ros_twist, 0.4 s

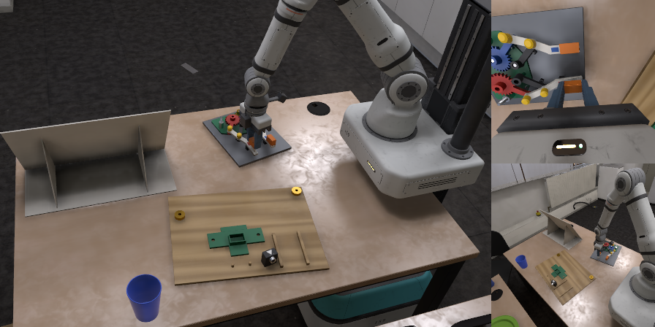R 440 -133 65, -4 -1 -100, -23 97 0, 31. Base. Camera 895 994 1076, -27 -69 -67, -95 30 6

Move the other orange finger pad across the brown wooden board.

twist: {linear: {x: 0.000, y: 0.000, z: 0.024}, angular: {x: 0.00, y: 0.00, z: 0.00}}
gripper: {position: 0.000}
cmd_vel: {linear: {x: 0.000, y: 0.000}, angular: {z: 0.000}}
